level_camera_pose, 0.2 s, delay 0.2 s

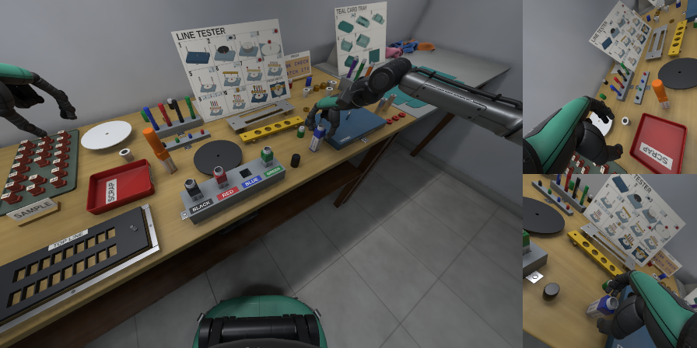R 188 345 450, 0 100 -1, -57 1 82, 47, tips 15 16 124, 24 78 125, 7 78 125, -10 40 66, -21 39 59. L -430 217 310, 0 100 0, -17 0 -99, 47, tips 15 -16 125, 24 -78 126, 7 -78 126, -10 -40 66, -22 -39 60. Base. Camera 424, 0 78 62, 100 -1 0
R547586362500600499443501582047t500500500i500500500m500500500r500500500l500500500 L393554327500600500483500401047t500500500i500500500m500500500r500500500l500500500 B500500500

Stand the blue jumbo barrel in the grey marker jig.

R547587362500600499443501582038t500505500i500495500m500495500
